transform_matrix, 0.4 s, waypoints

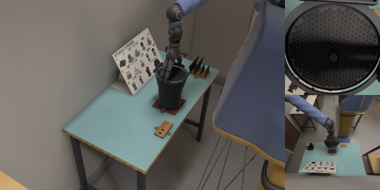R 574 -339 1011, 1 1 -100, 0 100 1, 152, tips 0 -105 168, 15 105 168, -15 105 168. Base. Camera -36 996 2070, 40 -65 -65, -85 -52 0
matrix: -1.000 -0.005 0.011 0.574 -0.004 1.000 0.007 -0.339 -0.011 0.007 -1.000 1.011; gripper: 0.152; thumb: 0.000 -0.105 0.168; index: 0.015 0.105 0.168; middle: -0.015 0.105 0.168
base: 0.000 0.000 0.000

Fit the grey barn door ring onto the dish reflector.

matrix: -1.000 -0.004 0.012 0.574 -0.004 1.000 0.008 -0.340 -0.012 0.008 -1.000 1.010; thumb: 0.000 -0.072 0.180; index: 0.015 0.080 0.179; middle: -0.015 0.080 0.178
